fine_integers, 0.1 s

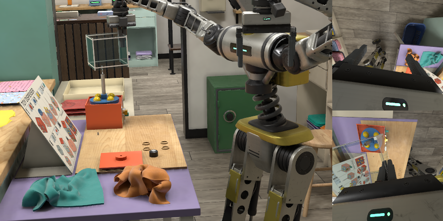R 277 -599 359, -1 1 -100, -99 16 1, 3. L 340 420 444, 0 0 -100, 84 -54 0, 110. Base. Camera 1163 1461 697, -45 -85 -27, -88 47 -4
27687,-59857,35885,-20344,23932,162,286,33984,42001,44422,27515,15134,-9,11000,0,0,0

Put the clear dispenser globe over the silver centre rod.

28228,-61163,31685,-18823,25098,34,0,33952,42028,44403,27508,15133,-16,11000,-22,1,-1
